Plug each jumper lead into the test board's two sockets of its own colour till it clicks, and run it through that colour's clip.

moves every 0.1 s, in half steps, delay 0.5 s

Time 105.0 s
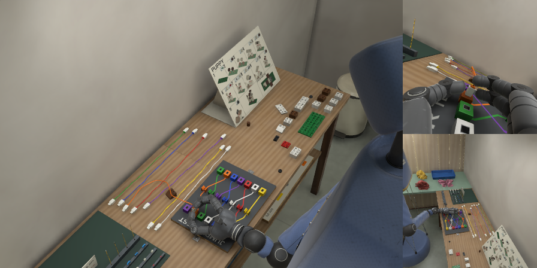C544 R489852511420508559552460576016t500480658i515516659m485521661e643808516

Re468478534
R500496500e466478533
Re464478532
Re462480531
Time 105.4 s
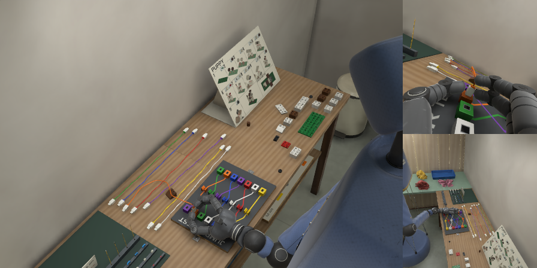C544 R489852511420508559551460576016t500480659i515518660m485519660e640807519

Re461480529
Re468482523
hold
hold
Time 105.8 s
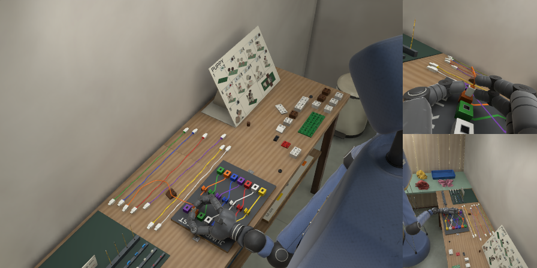C544 R489852511419508559551460576017t500480659i515519660m485519660e633803525

hold
hold
hold
R509484491t500499500i500501500m500501500e523502497
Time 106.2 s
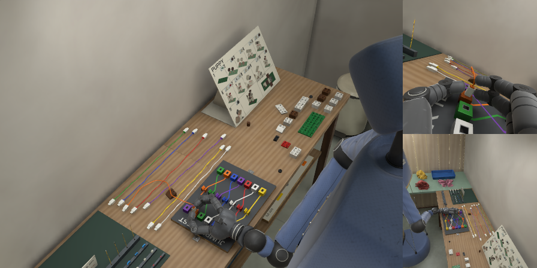C544 R489852511419508559551460576017t500480659i515519660m485519660e626799530

R515466485e546508490
R513442486502500496500e558506486
R499428493507498488500t500499500i500501500e552500492
R462448507523492462500e510484517
R421482520536486437500e455470541
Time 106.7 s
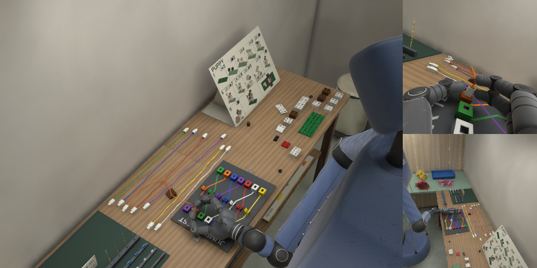C544 R489851511420508559551460576017t500480659i515519660m485519660e628800529

R398500527543478423500e426454559
R398504527542472420500e420440567
R418500523539470427500e432430569
R437498518535468437500e449426565
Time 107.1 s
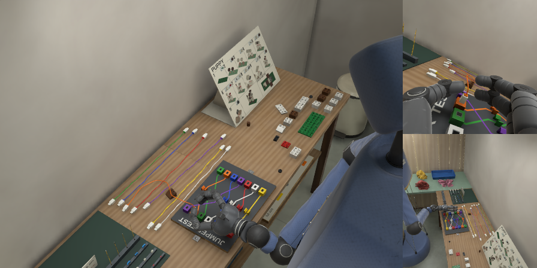C544 R490840510420513559547453575019t500479659i515520660m485520660e636800528

R450500513531468444500e469432556
R463498510529466449500e487446544
R471498507527466453500e500462530
R475500507527464455500e506480516
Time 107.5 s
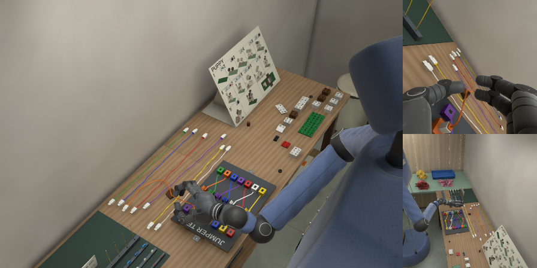C544 R469841516424538554500418557019t500478659i515520660m485520660e618790540

R478498506526462457500
R483500503526460457500
R483500503528458458500
R481500503527454459500e479512488
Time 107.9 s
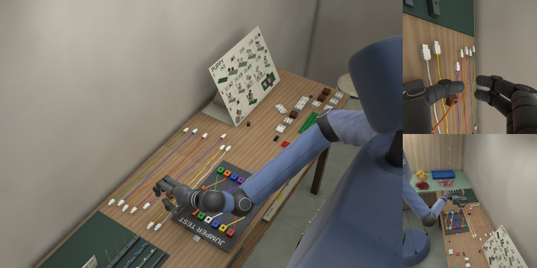C544 R459841519431554548455416530019t500478659i515520660m485520660e611778549

R481500503526452457500e465508491
R479500504527448455500e447500492
R474500504528438451500e428484499
R472500505532430448500e412462507
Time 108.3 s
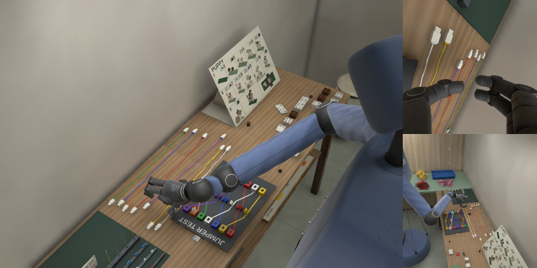C544 R454842520438565543427432496019t500478659i515520660m485520660e609777549

R472500505530426448500e402442514
R469498506527422449500
R471498507524418451500
R471498507523416453500
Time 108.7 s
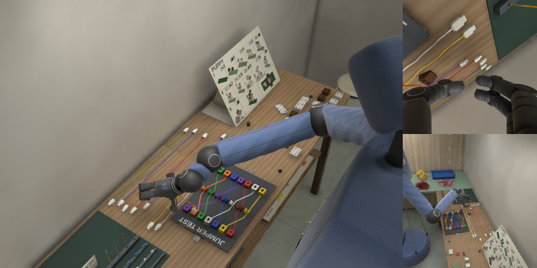C544 R450842522444575536419462454019t500478659i515520660m485520660e598776549

R471498507519414456500
R469498506515412461500
R470498509512410464500
R471498507510410467500
